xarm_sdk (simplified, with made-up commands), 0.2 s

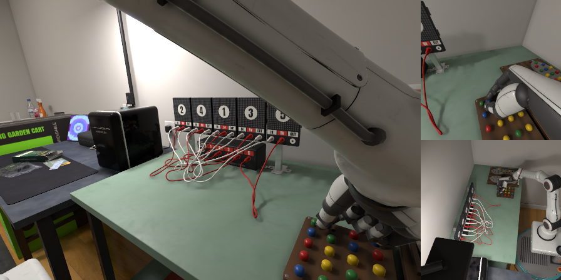R 539 -365 818, 24 47 -85, 80 -59 -10, 0, tips 20 54 177, 25 82 178, 8 62 94, -14 58 84, -31 58 76. Base. Camera 131 -386 1097, 77 58 -28, 59 -81 -6
arm.set_servo_cartesian([539.1, -364.7, 818.2, -173.6, -31.3, 50.2])
arm.set_gripper_position(0)
arm.move_thumb(19.7, 53.7, 176.6)
arm.move_index(24.6, 82.2, 177.8)
arm.move_middle(8.4, 61.6, 93.6)
arm.move_ring(-14.0, 58.1, 83.9)
arm.move_little(-30.7, 58.4, 75.8)
base.move(0.0, 0.0, 0.0)

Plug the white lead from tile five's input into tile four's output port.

arm.set_servo_cartesian([539.6, -365.3, 824.8, -173.6, -31.3, 50.2])
arm.move_thumb(19.9, 58.2, 175.7)
arm.move_index(24.1, 77.7, 176.8)
arm.move_middle(8.8, 62.7, 94.7)
arm.move_ring(-14.1, 58.3, 83.4)
arm.move_little(-30.1, 58.2, 75.8)
